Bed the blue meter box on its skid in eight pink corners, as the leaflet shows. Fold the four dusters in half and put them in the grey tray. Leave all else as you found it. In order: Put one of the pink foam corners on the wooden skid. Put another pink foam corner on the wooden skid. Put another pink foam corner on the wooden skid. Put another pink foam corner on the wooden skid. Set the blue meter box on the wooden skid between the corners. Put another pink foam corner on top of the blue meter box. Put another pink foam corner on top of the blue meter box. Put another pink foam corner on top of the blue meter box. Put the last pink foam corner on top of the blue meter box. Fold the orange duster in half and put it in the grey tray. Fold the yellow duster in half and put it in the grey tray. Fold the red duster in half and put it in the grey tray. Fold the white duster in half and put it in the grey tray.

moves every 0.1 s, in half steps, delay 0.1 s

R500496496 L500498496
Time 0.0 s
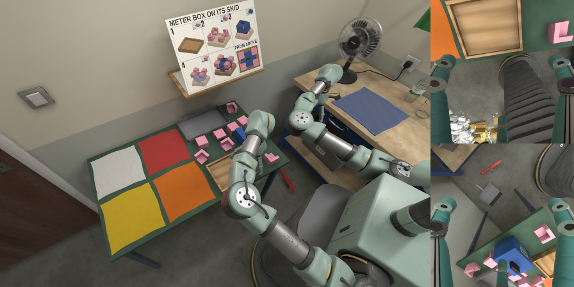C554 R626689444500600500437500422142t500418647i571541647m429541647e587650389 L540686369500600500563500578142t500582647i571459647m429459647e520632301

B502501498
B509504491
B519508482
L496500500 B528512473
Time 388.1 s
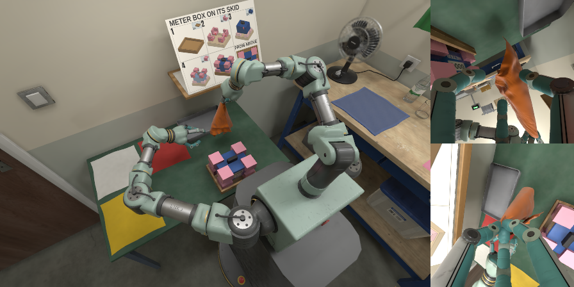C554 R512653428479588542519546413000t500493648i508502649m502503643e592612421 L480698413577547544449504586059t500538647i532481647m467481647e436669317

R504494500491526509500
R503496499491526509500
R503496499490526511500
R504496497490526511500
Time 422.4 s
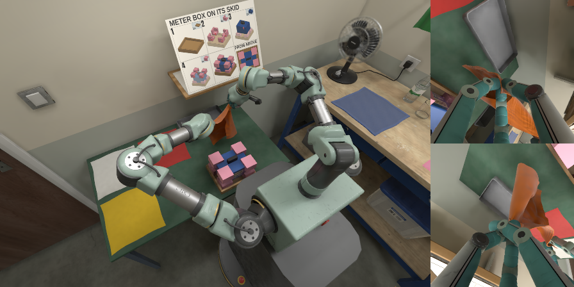C554 R521665433480589541426513434016t500511640i501485642m522506634e598631430 L489680417501571571449439561001t500507648i507494648m493494648e445622322

R504504500511474492500 L502496496500498509500
R504506500511474492500 L503496499498498508500
R503504499511476492500 L501496498498498508500
R504506500511476492500 L501494498500498509500
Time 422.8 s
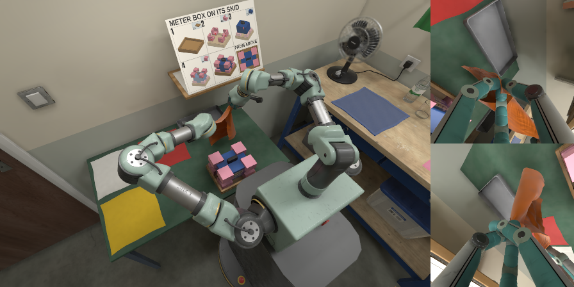C554 R521666434477588542439521424016t500511640i501485642m522506634e598634431 L489679417496571570451437560001t500507648i507494648m493494648e447620324

R504506500512476490500 L502496496500496509500
R504506500513476491500e495530506 L502494496500496509500
R503504499513478491500 L501494498498496508500
R503506499514478489500 L501494498500498509500
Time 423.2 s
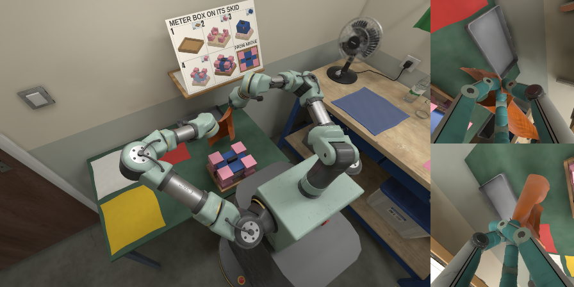C554 R522668434476586545452530418016t500511640i501485642m522506634e598638432 L488679416491571570453435560001t500507648i507494648m493494648e448618325

R503506499514478489500 L501496498500498509500
R503506499515478487500 L502496496500498509500
R503506499516478490500 L501496498498496508500
R503504499516480490500 L502496496498496508500
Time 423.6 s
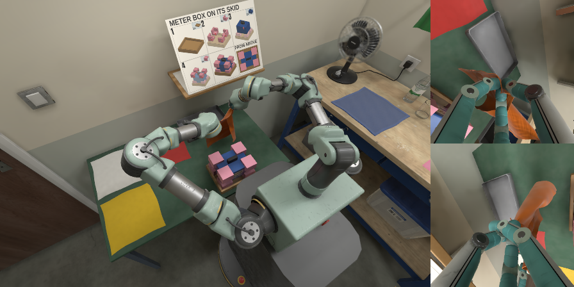C554 R522669434475583550466540415016t500512640i501485642m522506634e598640432 L488679416486570570456432559001t500507648i507494648m493494648e450616327

R505506498516478490500 L501494498498496508500
R504506500515478487500 L504494497500498509500
R503506499515478487500 L503494499500498509500
R503504499514480489500 L502496496498496508500
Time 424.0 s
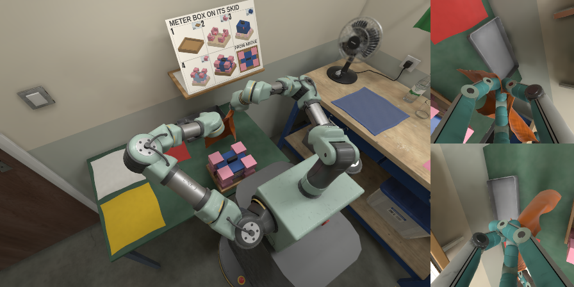C554 R522671435474580554481551416016t500512640i501485642m522506634e598643433 L488678416481570569458431559001t500507648i507494648m493494648e453614328

R503504499516480490500 L501496498498496508500
R504506497514478489500e498532504 L501496498498496508500
R503508499515478487500 L501496498500496509500e520484514
R504506500515478487500 L502496496500496509500
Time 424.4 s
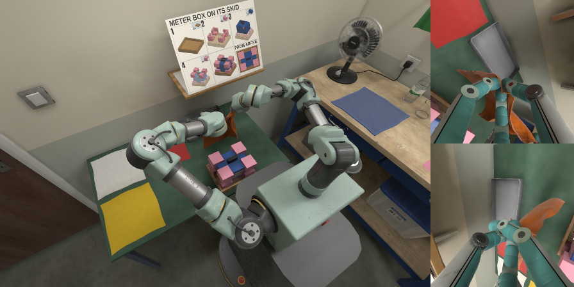C554 R522672435472577558496559419016t500512640i501485642m522506634e598647433 L487678416476570568460429559001t500507648i507494648m493494648e455611330

R503506499516478490500 L504494497500496509500
R504506500516480490500e507518504 L502496496498496508500
R503506499516480490500 L501494498498496508500
R504504500515478487500 L501496498498496508500
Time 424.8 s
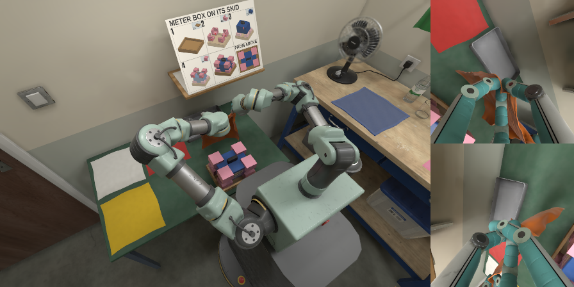C554 R523673436469573561511566426016t500512640i501485642m522506634e599649434 L487677416471568567463427558001t500507648i507494648m493494648e459608332

R504506497514478489500 L501496498498496508500
R503506499514480489500 L501496498498496508500
R503504499513482491500 L501496498498498508500
R503504499511484492500 L502496496499498506500
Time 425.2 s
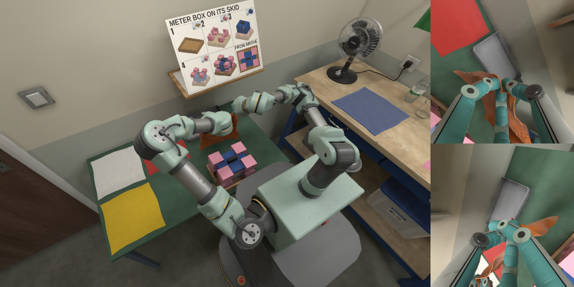C554 R523675436466570563525572435016t500512640i501485642m522506634e599654434 L487677416466568565465426558001t500507648i507494648m493494648e462606334

R503502499510486494500 L502496496500498504500
R502502496507490495500
L501496498501500503500
R502498496503498499500
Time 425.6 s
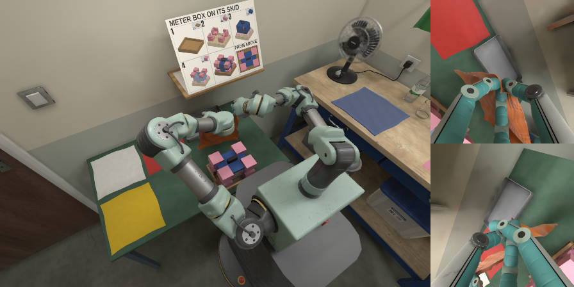C554 R523676436463567564533574441016t500512640i501485642m522506634e600656435 L487677416463567565466426558001t500507648i507494648m493494648e463605335

hold
hold
hold
hold
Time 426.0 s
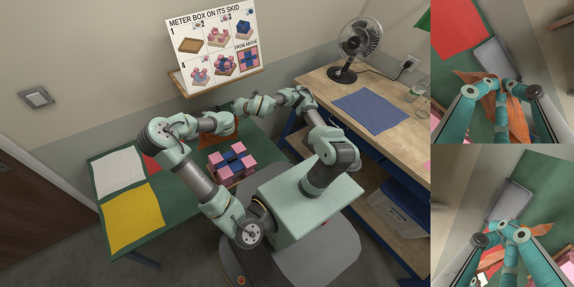C554 R523676436463567565533574442016t500512640i501485642m522506634e600657435 L487677416463566565467425558001t500507648i507494648m493494648e463605335

hold
R499498497 L499498497
hold
hold
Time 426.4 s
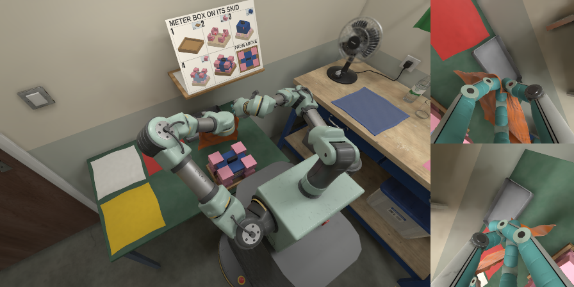C554 R523676436463567565533574442016t500512640i501485642m522506634e600657435 L487677416463566565467425558001t500507648i507494648m493494648e463605335

hold
hold
R502496496
hold
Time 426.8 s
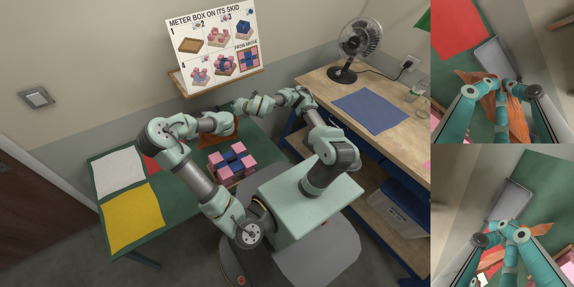C554 R523676436463567565533574442016t500512640i501485642m522506634e600657435 L487677416463566565467425558001t500507648i507494648m493494648e463605335

hold
hold
hold
hold
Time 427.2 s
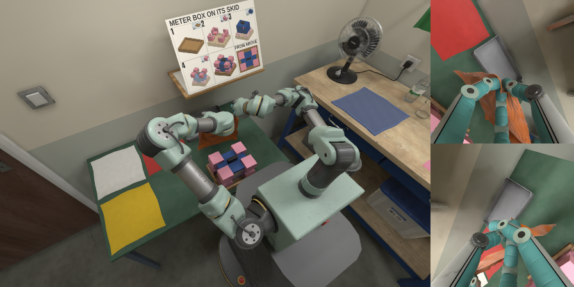C554 R523676436463567565533574442016t500512640i501485642m522506634e600657435 L487677416463566565467425558001t500507648i507494648m493494648e463605335

hold
R501498503502500501500 L499498502
R499498506504500502500 L497500505502500501500
R499500511504500502500 L496502507504500502500
R499500511505500503500 L496502507
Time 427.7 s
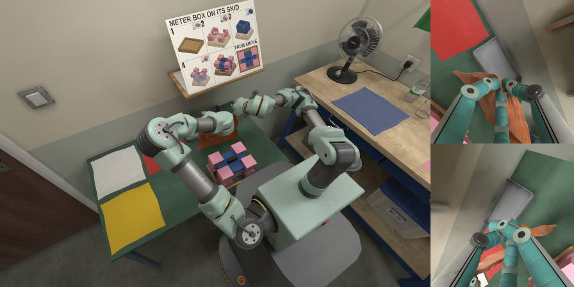C554 R522676437463566565533575443016t500512640i501485642m522506634e600658435 L486677417463566566467425557001t500507648i507494648m493494648e463606335

R499500511 L496502509503498504500
R500500509505498503500 L496502509503498504500
R499500511505500504500 L496502509505500503500
R499500511505500504500 L496502509
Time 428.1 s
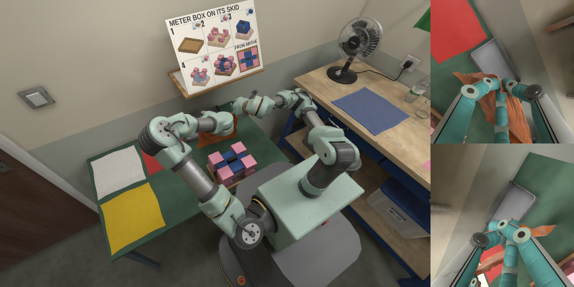C554 R522676440462563567532577445016t500512640i501485642m522506634e601662435 L485678419461564567468423555001t500507648i507494648m493494648e463607337

R499498511505500504500 L496502509504500502500
R500500509505500503500 L495502506504500502500
R500500509505500503500 L496502507503500504500
R500500509505500503500e495534496 L496502507504500502500
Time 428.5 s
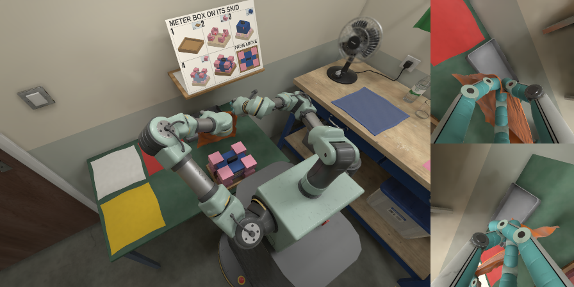C554 R522677442460561569530580447016t500512640i501485642m522506634e601666434 L484679421461562568469422554001t500507648i507494648m493494648e463608338

R499500511505500503500e498536495 L496500509504500502500
R499500511505500503500 L496502509505500503500
R499498511505500503500 L496500509
R500500509505500503500 L496504507503500504500
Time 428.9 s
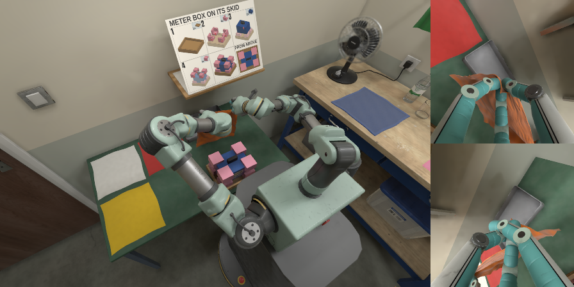C554 R521677445459558571529582450016t500512640i501485642m522506634e601670434 L483679423460560569470420552001t500507648i507494648m493494648e463609340

R500500509505500503500 L496502509504500502500
R500500509505500503500 L496500509504500502500
R499500511505500503500 L496500509504500502500
R499500511505500503500 L495502506
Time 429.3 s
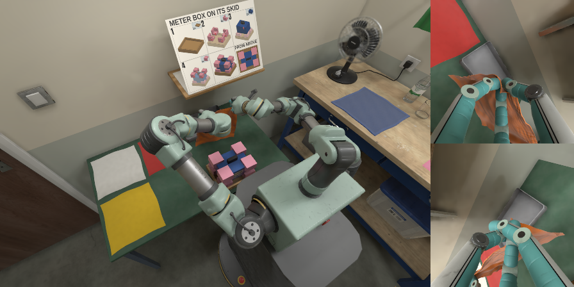C554 R521678447459555573528583452016t500512640i501485642m522506634e602673433 L482680425459558570471419550001t500507648i507494648m493494648e463610341

R499498511505500504500 L496502507504500502500
R500498509505500503500 L496502509
R500500509505500503500 L496500509504500502500
R500500509505500503500e502522496 L496500509
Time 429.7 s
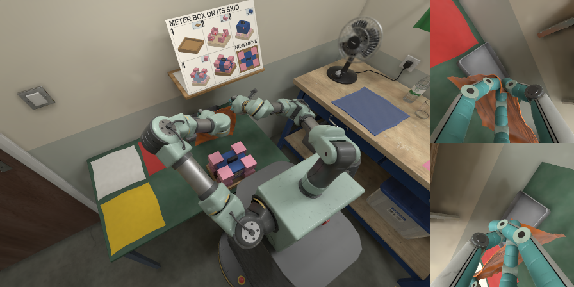C554 R521678449458552574526585455016t500512640i501485642m522506634e603676433 L481681427459557571472418549001t500507648i507494648m493494648e462612342

R499500511505500504500 L494500508504500502500
R497500510505500504500 L494502508
R497498510 L494500508
R497500510504500502500 L496500507
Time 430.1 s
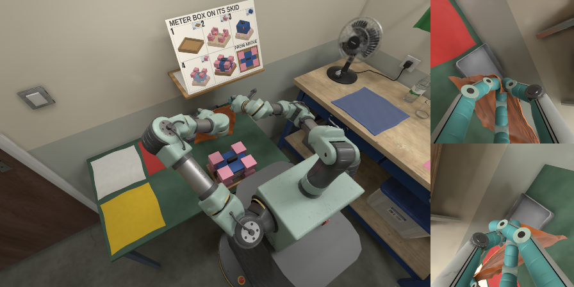C554 R520678452457549575524587457016t500512640i501485642m522506634e604679433 L480682429458555572472417548001t500507648i507494648m493494648e462613342

R497498510504500502500 L496500507502500501500
R497500510504498502500 L496500509
R497500510504498502500 L494500508
R497500510504500502500 L494500508
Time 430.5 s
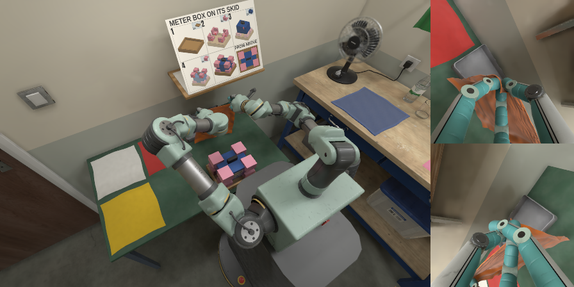C554 R519679454456547576524588459016t500512640i501485642m522506634e605679433 L479682430458555572473416547001t500507648i507494648m493494648e462615343

R497500510 L496500509502500501500e505504507
R496500509504500502500 L496500509e505504509
R496500507 L496498507
R496498509 L495498506
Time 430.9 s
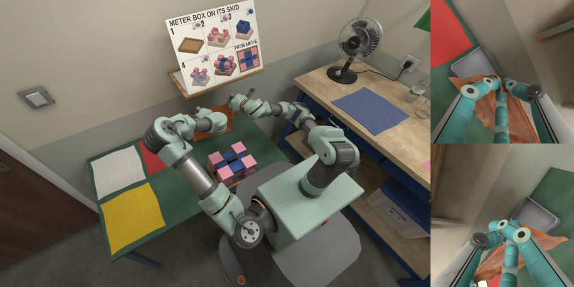C554 R518679457455545577523589461016t500512640i501485642m522506634e605680433 L478682432458554573473416547001t500507648i507494648m493494648e462615344

R496500509 L495500506
R496500509 L494500508
R494500508 L494500508
R496498509 L496500507
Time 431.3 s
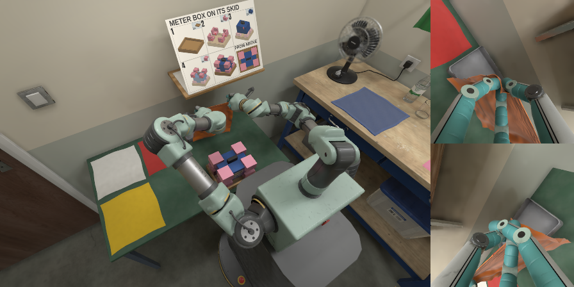C554 R517680459455545577523589461016t500512640i501485642m522506634e605680433 L477683434458554573473416547001t500507648i507494648m493494648e462616344

R496498509502500501500 L496500507
R496498509 L496498507502500501500
R496500509 L494498508
R494500508 L495500506
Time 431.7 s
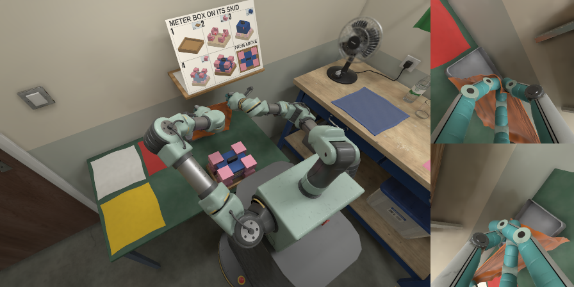C554 R516680461455545577523589461016t500512640i501485642m522506634e605680433 L476683436458554573473416546001t500507648i507494648m493494648e462617345

R494500508 L495500506
R494500508 L496500507
R494500508 L496500509
R496500509 L496500507
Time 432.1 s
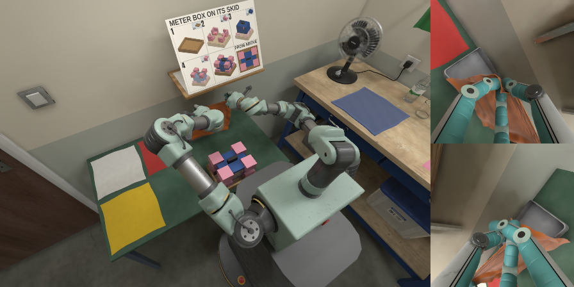C554 R515681463455545577523589461016t500512640i501485642m522506634e605680432 L475684438458554573473416546001t500507648i507494648m493494648e462618346

R496500509 L495500506
R494500508502500501500 L495500506
R494500508 L494500508
R494500508 L496500507
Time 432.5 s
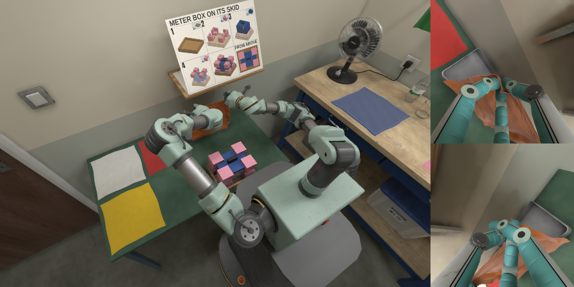C554 R514681465455544578522590462016t500512640i501485642m522506634e604680432 L474684440458554573473416546001t500507648i507494648m493494648e462619346

R496500509 L496500507
R494500508 L496500507
R496500509 L495500506
R494500508 L495502506
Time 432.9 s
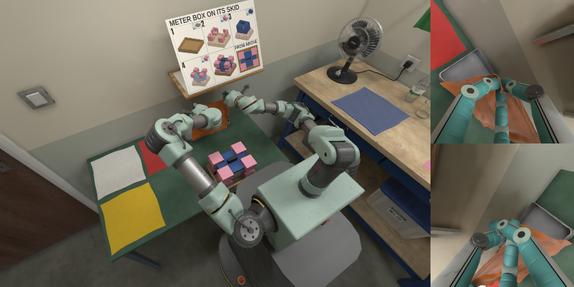C554 R512682467455544578522590462016t500512640i501485642m522506634e604680432 L473685441458554573473416546001t500507648i507494648m493494648e462620347

R494500508 L495502506
R494500508 L496500509
R496500509 L496500509
R496500509 L496500507
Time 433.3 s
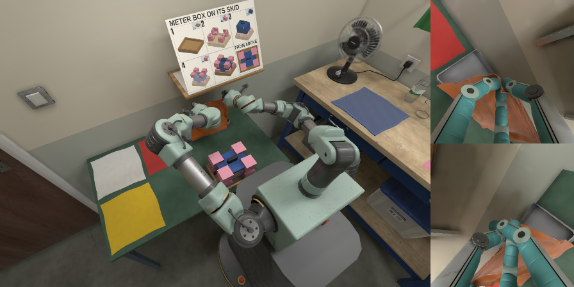C554 R511683469455544578522590462016t500512640i501485642m522506634e603680432 L472685443458554573473416546001t500507648i507494648m493494648e462621348

R496502509 L495502506
R494502508 L495500506
R494502508 L495500506
R494502508 L496500507
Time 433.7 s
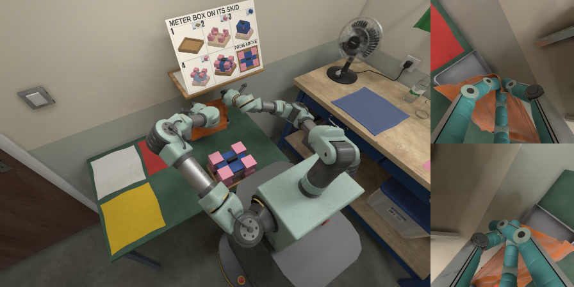C554 R510683471455544578522590462016t500512640i501485642m522506634e603680432 L471686445458554573473416546001t500507648i507494648m493494648e461623348

R496502509 L496502507
R496500509 L496502507
R496500507 L496500505e506506510
hold
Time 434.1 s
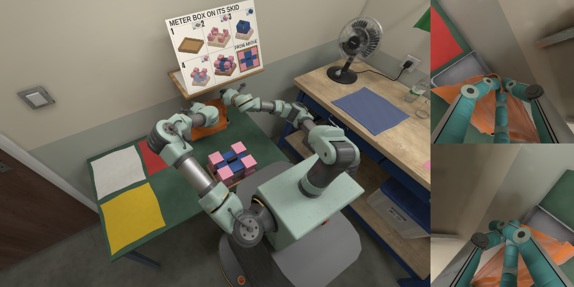C554 R509684473455544578522590462016t500512640i501485642m522506634e602680432 L470687446458554573473416546001t500507648i507494648m493494648e462624349

R500498500 L500496500
L501498498
hold
hold
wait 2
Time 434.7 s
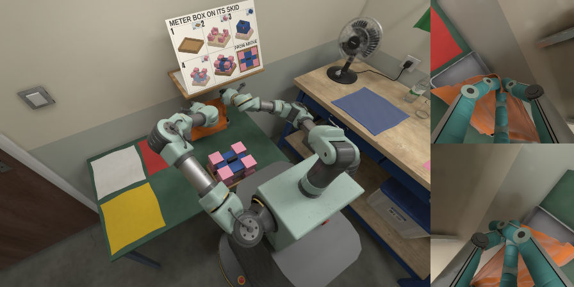C554 R509684474455544578522590462016t500512640i501485642m522506634e602680432 L469687447458554573473416546001t500507648i507494648m493494648e462623349

hold
R502496496501500503500 L502496496
R502494496505500504500 L503494495502500501500
R503492499508500506500 L504492493
R503490499514500507500 L505490494
R503490499516502508500 L506488492501500503500
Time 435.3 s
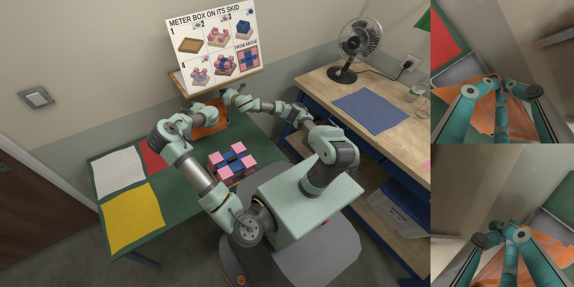C554 R509683474454539580519592466016t500512640i501485642m522506634e603681432 L470686446458553574474415546001t500507648i507494648m493494648e462623349

R503490499517502511500 L507488490
R503488499517500511500 L507488490504500502500
R503486499519500511500 L507488490
R503486499517500511500 L506488492
